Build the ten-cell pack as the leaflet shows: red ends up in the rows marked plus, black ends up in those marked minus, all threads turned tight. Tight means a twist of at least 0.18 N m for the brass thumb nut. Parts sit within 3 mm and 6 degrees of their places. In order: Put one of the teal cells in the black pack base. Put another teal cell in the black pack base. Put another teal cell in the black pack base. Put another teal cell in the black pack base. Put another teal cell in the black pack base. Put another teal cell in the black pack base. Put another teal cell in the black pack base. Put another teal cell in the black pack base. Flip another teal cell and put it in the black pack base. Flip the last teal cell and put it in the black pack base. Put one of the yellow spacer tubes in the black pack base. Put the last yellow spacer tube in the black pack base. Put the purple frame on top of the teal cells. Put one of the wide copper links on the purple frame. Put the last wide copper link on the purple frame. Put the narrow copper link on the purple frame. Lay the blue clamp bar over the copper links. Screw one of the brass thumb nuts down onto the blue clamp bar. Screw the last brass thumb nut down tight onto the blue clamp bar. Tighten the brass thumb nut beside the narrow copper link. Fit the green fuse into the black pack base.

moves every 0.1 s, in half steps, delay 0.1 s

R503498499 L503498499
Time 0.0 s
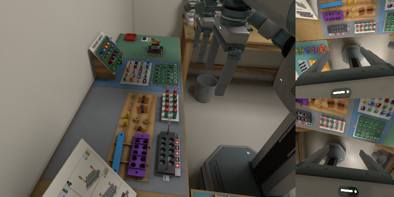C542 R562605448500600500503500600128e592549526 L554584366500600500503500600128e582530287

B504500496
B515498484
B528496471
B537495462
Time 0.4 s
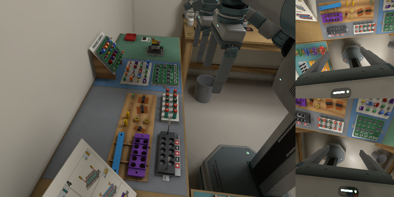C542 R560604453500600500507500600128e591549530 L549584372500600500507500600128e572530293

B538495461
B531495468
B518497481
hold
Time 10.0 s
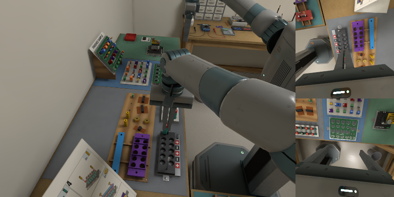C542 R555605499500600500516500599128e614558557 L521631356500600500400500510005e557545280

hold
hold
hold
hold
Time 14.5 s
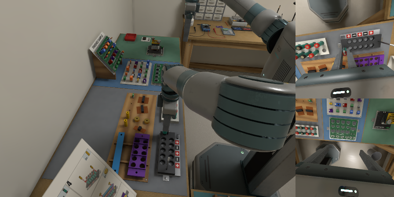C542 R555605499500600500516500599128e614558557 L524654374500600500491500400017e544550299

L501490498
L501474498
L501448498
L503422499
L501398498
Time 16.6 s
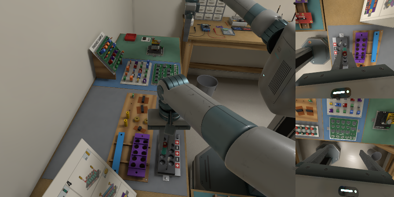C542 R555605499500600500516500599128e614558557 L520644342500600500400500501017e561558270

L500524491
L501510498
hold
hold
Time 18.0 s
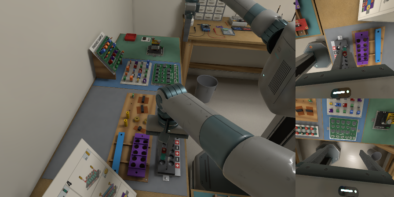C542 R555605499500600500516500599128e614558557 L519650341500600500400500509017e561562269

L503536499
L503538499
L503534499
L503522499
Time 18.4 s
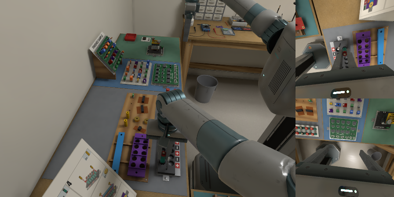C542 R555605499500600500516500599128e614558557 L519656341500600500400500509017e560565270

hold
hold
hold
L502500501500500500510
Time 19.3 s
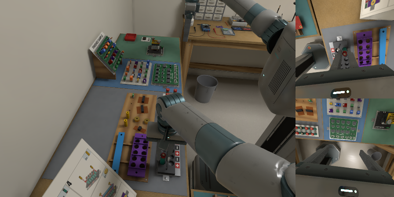C542 R555605499500600500516500599128e614558557 L520657341500600500400500509024e560566270

L503482499
L503464499e504480502
L504438505e505468503
L508422515e502460508
L516420547e486460526
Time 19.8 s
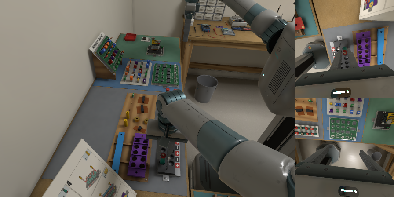C542 R555605499500600500516500599128e614558557 L520653341500600500400500509024e561563269

L524430577e469456549
L533452604e452458572
L537476617e442464587
L541490627e437470600
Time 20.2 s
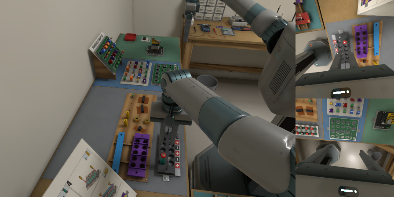C542 R555605499500600500516500599128e614558557 L523641353499600500400500509024e555555279

L542498629e436478606
L542498629e440480611
L543500627e444484617
L543502627e449486616
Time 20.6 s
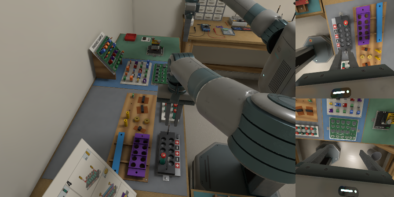C542 R555605499500600500516500599128e614558557 L528641371499600499400500509024e547551292

L542506625e453492620
L536520610e459502610
L529536593e465514599
L521546562
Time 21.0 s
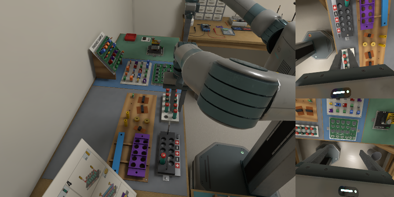C542 R555605499500600500516500599128e614558557 L535642392500600499400500509024e539549311

L514546533
L507532513
hold
hold
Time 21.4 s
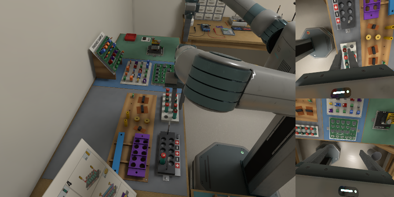C542 R555605499500600500516500599128e614558557 L537649400500600499400500509024e535553321

hold
hold
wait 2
L500498496
hold
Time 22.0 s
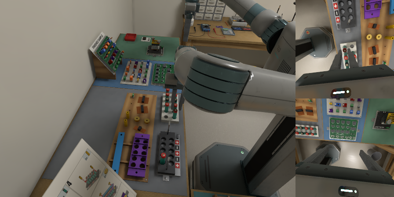C542 R555605499500600500516500599128e614558557 L537650400500600500400500509024e535553320

hold
hold
hold
L502516496501502498504
L501532494
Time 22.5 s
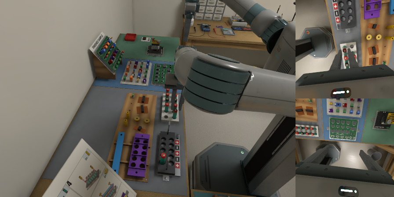C542 R555605499500600500516500599128e614558557 L537650400500600500400500509024e535553320

L501544494
L500546496
L502532496
hold
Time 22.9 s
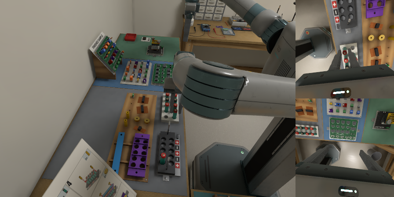C542 R555605499500600500516500599128e614558557 L537657399501600500401501510028e534558320

hold
L501500498
hold
hold
L501498498502500501480
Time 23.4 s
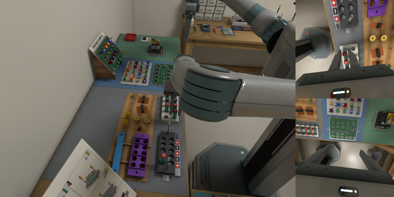C542 R555605499500600500516500599128e614558557 L537658399501600500401501510028e534559320

hold
hold
hold
L503490499
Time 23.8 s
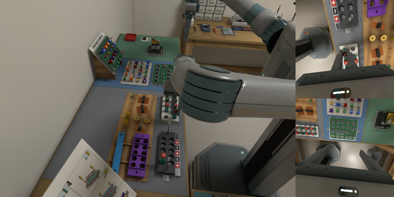C542 R555605499500600500516500599128e614558557 L537658399500600501401500510017e534559320

L501476498
L500454496e509468496
L499432488
L499422468
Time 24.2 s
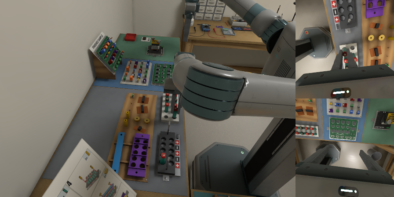C542 R555605499500600500516500599128e614558557 L537654399500600501401500510017e534557319

L493422437
L489438407
L483460384
L482478372e551504380
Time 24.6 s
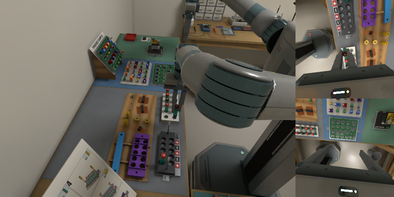C542 R555605499500600500516500599128e614558557 L535642389500600501401500510017e539550310

L483490368e556512380
L483492368e561516383
L483494368e564520389
L483496368e569524394
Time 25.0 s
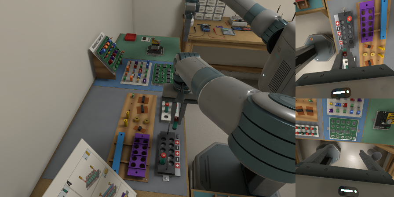C542 R555605499500600500516500599128e614558557 L532641368500600501401500510017e548552289

L483498368e572524400
L484508378e565532413
L486524395
L490540422
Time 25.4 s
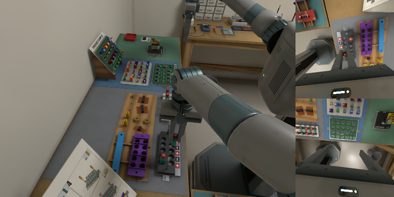C542 R555604499500600500516500599128e614558557 L529641348500600501401500510017e560556272

L495546450
L497538476497500501500
L500522491
hold
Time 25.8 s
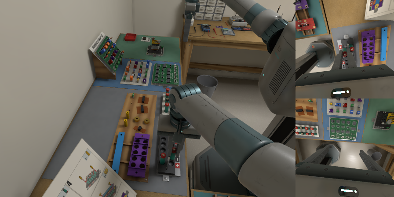C542 R555605499500600500516500599128e614558557 L528648340500600501401500510017e565561265

hold
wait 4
L504498502
hold
hold
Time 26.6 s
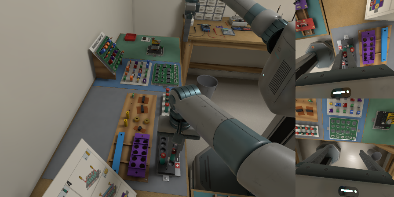C542 R555605499500600500516500599128e614558557 L528649340500600500401500510017e565562265

hold
L501506498500498500500
L502516496
L502528496
L501536498
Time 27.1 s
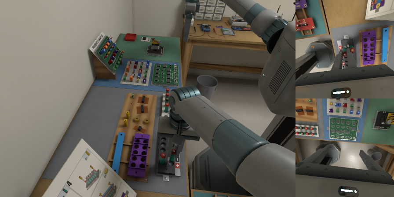C542 R555605499500600500516500599128e614558557 L528650340500600500400500509017e565562265

L501538498499500502500
L503534499
L503522499
L502510501
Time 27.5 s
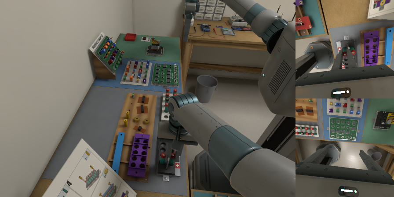C542 R555605499500600500516500599128e614558557 L528656339500600500400500509017e564565266

hold
hold
hold
L503500499500500500510
L503500499500500500507
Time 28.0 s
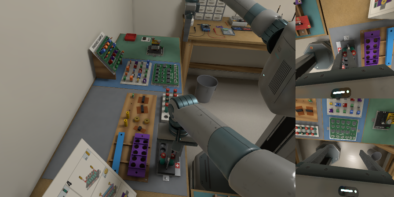C542 R555605499500600500516500599128e614558557 L528657339500600499400500509017e563566266

hold
hold
hold
hold
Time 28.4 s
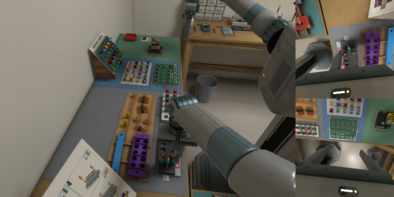C542 R555605499500600500516500599128e614558557 L528657339500600499400500509024e563566266

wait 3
L500480500e501484503
L501460503
L501430512
L504414527
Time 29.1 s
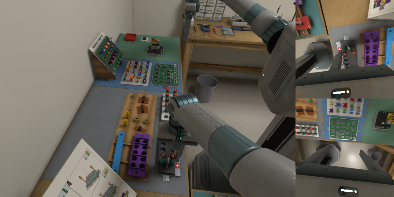C542 R555605499500600500516500599128e614558557 L528655339500600500400500509024e564564266

L503418563
L504436598e445448577
L502462626e424454602
L503482642e418462619
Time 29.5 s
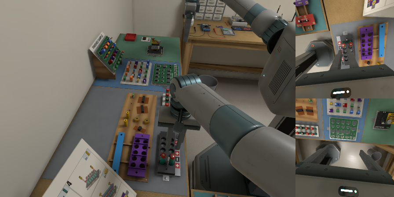C542 R555604499500600500516500599128e614558557 L528643347500600500400500509024e561558271

L503494647e418474626
L504498648e424480632
L505500646e432484634
L505500646e440488636
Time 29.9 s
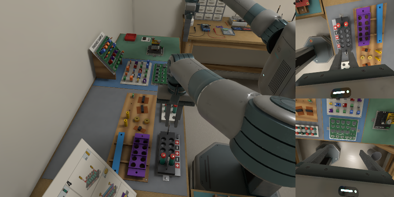C542 R555605499500600500516500599128e614558557 L528641373500600499400500509024e545551297

L503502647e447494635
L502504644e455498637
L503518633504500500500e463510628
L505534614
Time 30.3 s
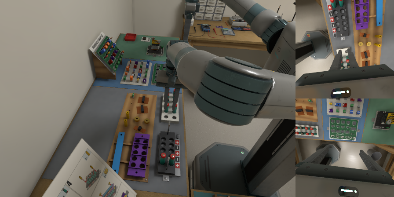C542 R555605499500600500516500599128e614558557 L528641397500600499400500509024e537550319

L503544579
L501546544502500501500
L502534517
hold
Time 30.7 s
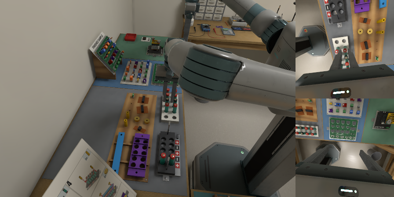C542 R555605499500600500516500599128e614558557 L528648410500600500400500509024e534554330

hold
L501500498
hold
hold
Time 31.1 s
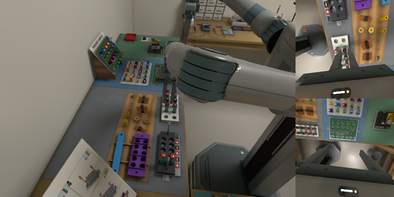C542 R555605499500600500516500599128e614558557 L528650411500600500400500509024e533555330

hold
hold
L503498495
hold
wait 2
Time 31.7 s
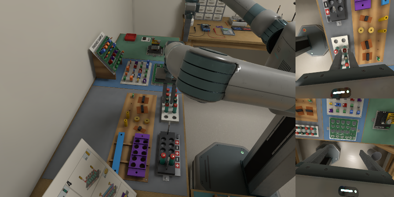C542 R555605499500600500516500599128e614558557 L528650410500600500400500509024e533555330

hold
L500514496500500500504
L501532494
L501544494
L502546496
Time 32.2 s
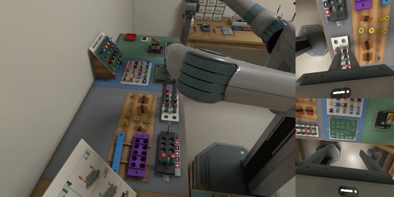C542 R555605499500600500516500599128e614558557 L528652410500600500400500509028e533556330

L503532499
hold
L501504498
hold
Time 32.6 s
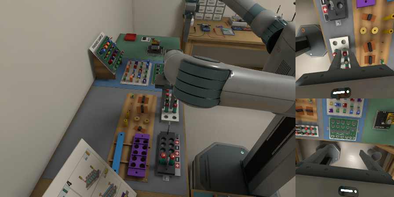C542 R555605499500600500516500599128e614558557 L528658410500600500400500509028e532560330

hold
L502500496500500500480
hold
hold
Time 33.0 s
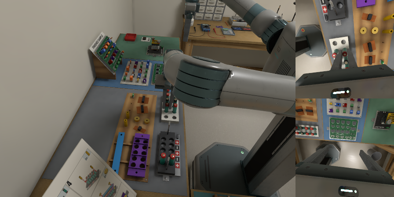C542 R555605499500600500516500599128e614558557 L528658410500600500400500509017e532560330

hold
L501496498
L501482498
L502462496
L501434489
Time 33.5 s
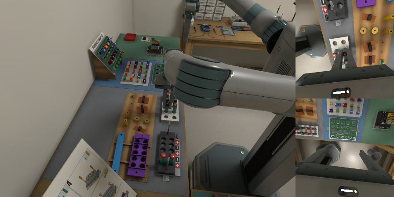C542 R555605499500600500516500599128e614558557 L528657410500600500400500509017e532560330

L500414475e518448471
L494404447
L489406419
L487418393
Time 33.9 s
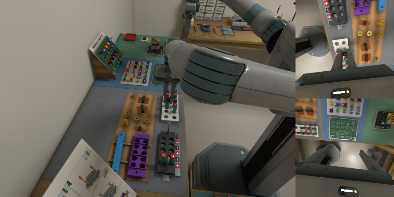C542 R555605499500600500516500599128e614558557 L527642403500600500400500509017e536550322

L486428379
L485436372e548480381
L484438369e554484384
L484440369e558488388
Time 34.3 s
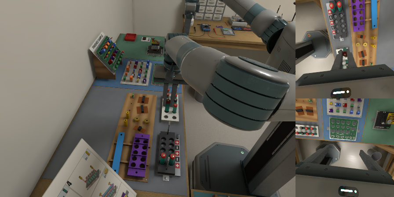C542 R555605499500600500516500599128e614558557 L524631383500600501400500509017e544546302

L486442370e561494392
L486454370
L485472376
L490510401
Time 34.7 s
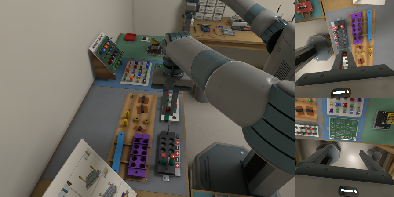C542 R555605499500600500516500599128e614558557 L522623363500600501400500509017e554547284

L492548430
L498574462
L500586484e490538493
L500586496e485536503
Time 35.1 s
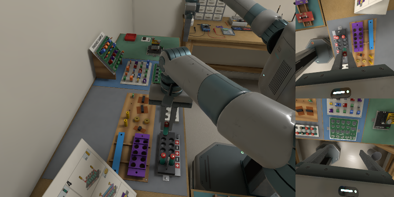C542 R555605499500600500516500599128e614558557 L521631354500600500400500509017e557552278

L503584499e484534505
L503576499
L503562499
L503540499
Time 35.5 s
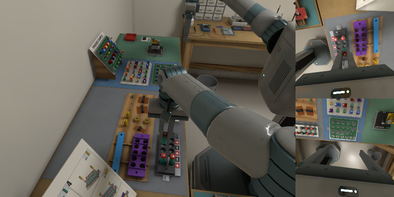C542 R555605499500600500516500599128e614558557 L521645354500600500400500509017e555557278

hold
hold
hold
hold
hold
